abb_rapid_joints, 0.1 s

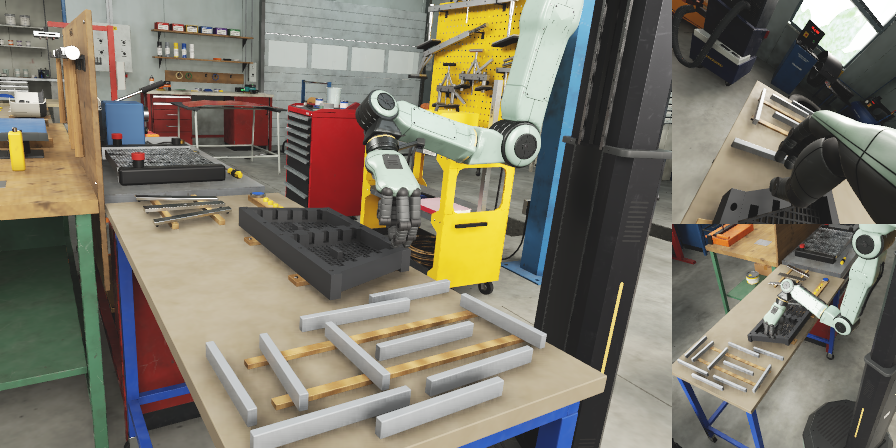R joints -12 2 104 40 -100 -76, 429 207 102, 0 4 -100, -13 99 4, 24, tips 19 35 149, 31 77 150, 8 77 150, -13 48 80. Torso joints 815. Base. Camera 667 1161 398, -12 -95 -28, -99 11 5
MoveAbsJ [-11.5,2.2,104.4,39.8,-99.9,-76.2], vmax, fine, tool0;
g_MoveTo 23.7;
Set_thumb [19.4,34.6,148.7];
Set_index [30.5,77.4,149.7];
Set_middle [8.3,77.4,149.6];
Set_ring [-13.4,48.3,79.8];
Set_torso [815.5];
Set_base [0.0,0.0,0.0];

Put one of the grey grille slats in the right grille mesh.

MoveAbsJ [-16.3,3.2,101.6,40.7,-101.2,-79.8], vmax, fine, tool0;
g_MoveTo 24.1;
Set_thumb [19.6,34.6,148.6];
Set_index [31.3,77.5,149.7];
Set_middle [8.3,77.6,149.7];
Set_ring [-13.4,48.3,79.4];
